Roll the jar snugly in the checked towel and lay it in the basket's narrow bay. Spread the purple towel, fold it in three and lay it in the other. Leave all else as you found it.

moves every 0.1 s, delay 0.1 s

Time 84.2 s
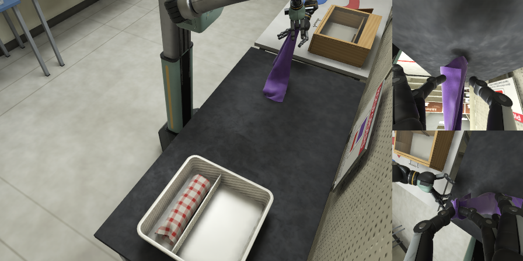C549 R635696604532587536495540408002t500488644i523578645m500508644r477577645e556614528 L648743633464570438586500450044t500532645i523399631m500470647r477397629e613650709

hold
R498499500499497498500
R498499500498494497500
R498499499496489496500
R498499499494485494500
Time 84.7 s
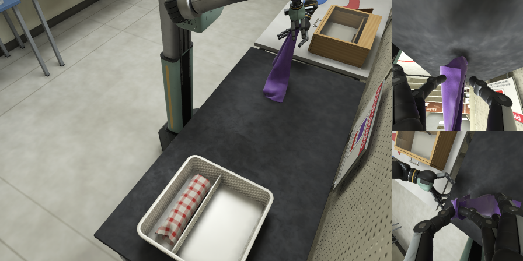C549 R634696604533587536502538407002t500488644i523578645m500508644r477577645e556613528 L648743633464570438586500450044t500532645i523399631m500470647r477397629e613650709

R498499500494484493500
R498499500494483493500
R499499500494483493500
R499499499494484493500
R498498499494484493500
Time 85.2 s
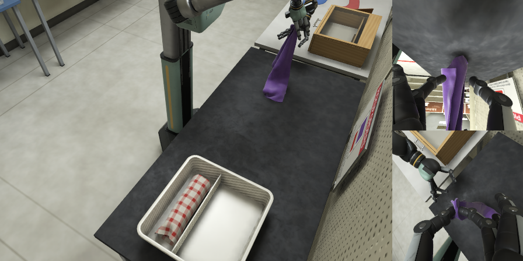C549 R635696604533587536535524409002t500488644i523578645m500508644r477577645e555610530 L648743633464570438586500450044t500532645i523399631m500470647r477397629e613650709

R498499499494484493500
R498499500494483493500
R498499500494484493500
R498499499496488495500e499495507
R498499499497492497500
